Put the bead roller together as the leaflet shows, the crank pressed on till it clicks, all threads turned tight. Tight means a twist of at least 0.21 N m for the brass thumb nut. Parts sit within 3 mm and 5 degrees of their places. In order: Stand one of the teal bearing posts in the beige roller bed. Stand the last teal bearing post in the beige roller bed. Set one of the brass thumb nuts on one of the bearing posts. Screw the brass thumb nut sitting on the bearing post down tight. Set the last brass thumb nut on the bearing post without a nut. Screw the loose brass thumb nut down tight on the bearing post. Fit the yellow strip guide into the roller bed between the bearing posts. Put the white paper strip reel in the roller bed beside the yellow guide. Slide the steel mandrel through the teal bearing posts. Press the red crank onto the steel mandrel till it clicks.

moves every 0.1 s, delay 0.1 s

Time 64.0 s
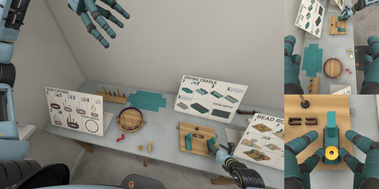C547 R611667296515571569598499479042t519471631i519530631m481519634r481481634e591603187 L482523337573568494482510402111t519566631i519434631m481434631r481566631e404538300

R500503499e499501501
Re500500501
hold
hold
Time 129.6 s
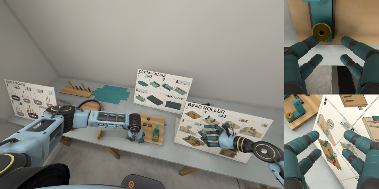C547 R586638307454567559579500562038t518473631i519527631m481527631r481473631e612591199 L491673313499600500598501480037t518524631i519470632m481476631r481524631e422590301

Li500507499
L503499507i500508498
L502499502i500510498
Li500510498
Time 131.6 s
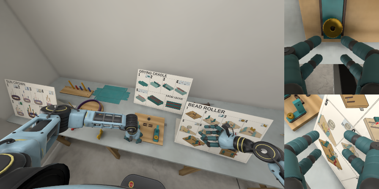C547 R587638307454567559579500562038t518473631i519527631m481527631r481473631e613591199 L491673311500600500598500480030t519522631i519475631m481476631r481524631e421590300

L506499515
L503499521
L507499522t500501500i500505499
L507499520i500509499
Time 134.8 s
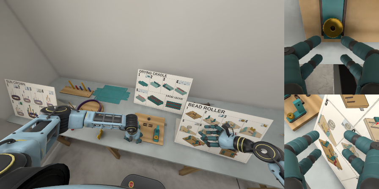C547 R587638307454567559579500562038t518473631i519527631m481527631r481473631e613591199 L491673311500600500598500479030t518521631i519475631m481476631r481524631e421591300

L506499516
L503499521
L508499523i500505499
L507500519i500508498
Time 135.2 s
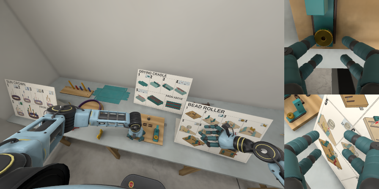C547 R587638307454567559579500562038t518473631i519527631m481527631r481473631e613591199 L493673317500600500598500480039t518524631i519468632m481476631r481524631e424591301

L488499516i500510498
L469499511i500511498
L469499502i500506499
L482499492i500500501
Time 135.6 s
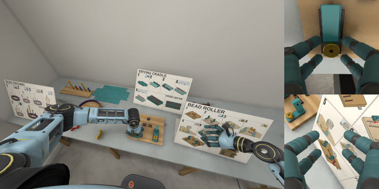C547 R586638307454567559579500562038t518473631i519527631m481527631r481473631e612590198 L487673320500600500598500480030t518524631i519477630m481476631r481524631e420589301

L492500482i500498501
L494501476
L489501476i500498500
L490501479t499492499
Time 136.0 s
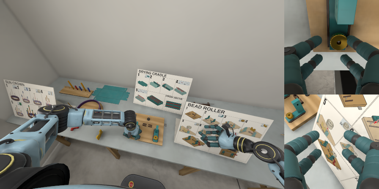C547 R586638306454567559579500562038t518473631i519527631m481527631r481473631e612590198 L484673314500600501598500479038t519530632i519476631m481476631r481524631e415589298

L510500483t500491499i500499500
L529500488t500492499e526508508
L530500497t500498500
L517500507t500502500
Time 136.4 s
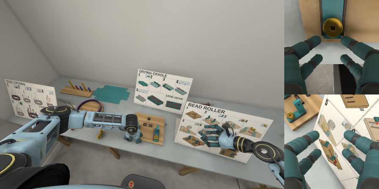C547 R587638307454567559579500562038t518473631i519527631m481527631r481473631e613591199 L491673311500600500598500479030t518522631i519475631m481476631r481524631e421590300

L506500515
L503499521
L508500522i500505499
L509500519i500508499
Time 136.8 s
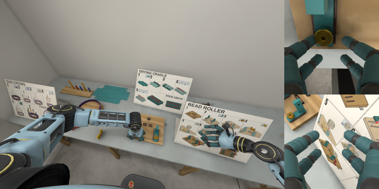C547 R587638307454567559579500562038t518473631i519527631m481527631r481473631e613591199 L493673316500600500598500480039t518524631i519468632m481476631r481524631e424590302

L499499513i500510498
L487499505i500511498
L484498498i500512498
L486499491i500510498
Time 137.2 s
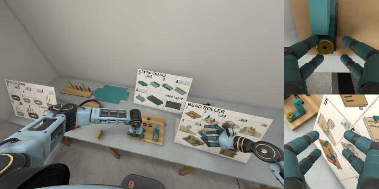C547 R586638307454567559579500562038t518473631i519527631m481527631r481473631e612591199 L491673319500600500598500480033t518524631i519474631m481477631r481524631e423590302

L491500487i500501500
Li500497501
Li500496501
hold
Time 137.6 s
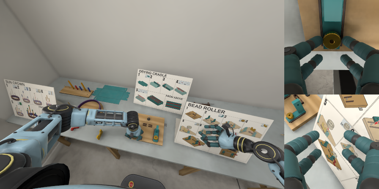C547 R586638307454567559579500562038t518473631i519527631m481527631r481473631e613590198 L489673315500600500598500480031t518524631i519477631m481476631r481524631e419589300

hold
L500500501
L501500507
L500499513
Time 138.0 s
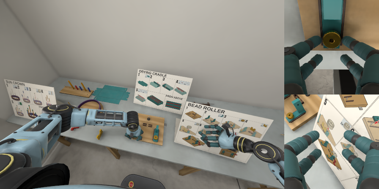C547 R586638307454567559579500562038t518473631i519527631m481527631r481473631e613590198 L489673316500600500598500480032t518524631i519476631m481476631r481524631e420589300

L492499516
L484499514
L485500504
L492500493
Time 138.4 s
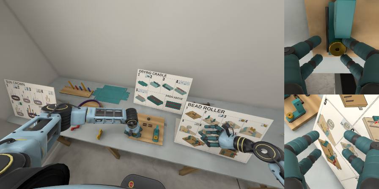C547 R586638307454567559579500562038t518473631i519527631m481527631r481473631e612590198 L486673320500600500598500480034t519526631i519476631m481476631r481524631e418588300

L497500483
L495500476
L490500475t499495499
L489500478t499492499
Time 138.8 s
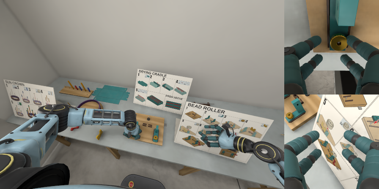C547 R586638306454567559579500562038t518473631i519527631m481527631r481473631e612590198 L485673315500600500598500479039t519531632i519476631m481476631r481524631e415588298

L508501483t499491499
L528501487t500491499
L530501496
L518499506t500501500
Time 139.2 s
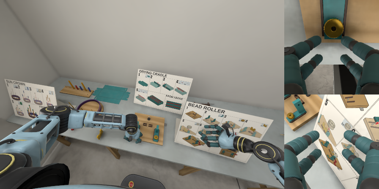C547 R587638307454567559579500562038t518473631i519527631m481527631r481473631e613590199 L489673311500600500598500479030t518522631i519476631m481476631r481524631e418590299

L507499515t500503500
L504499521
L507499522t500502500i500505499
L508499519i500509498
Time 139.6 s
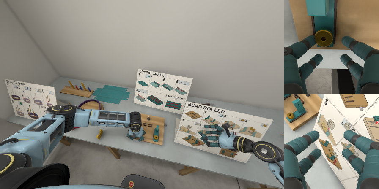C547 R587638307454567559579500562038t518473631i519527631m481527631r481473631e613591199 L492673316500600500598500480039t518524631i519468632m481476631r481524631e423591301

L490499515i500510498
L470499512i500511498
L468499503
L481499493i500500501
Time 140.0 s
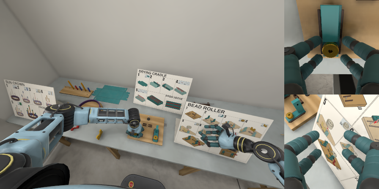C547 R586638307454567559579500562038t518473631i519527631m481527631r481473631e612590198 L486673320500600500598500480030t518524631i519478630m481476631r481524631e418589300

L492500483i500497501
L495501477
L490501475t499496500
L489501478t499493499
